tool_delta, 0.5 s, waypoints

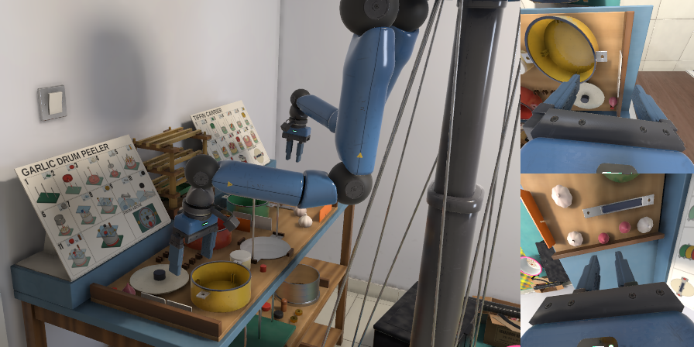R 139 511 1839, -8 100 3, -91 -8 41, 30. L -144 543 1049, -13 99 10, -59 0 -80, 94. Base. Camera 1480, 1 30 95, 100 -3 0

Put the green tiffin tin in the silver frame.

R554532532495501578500 L505507502500500500500 B500500500
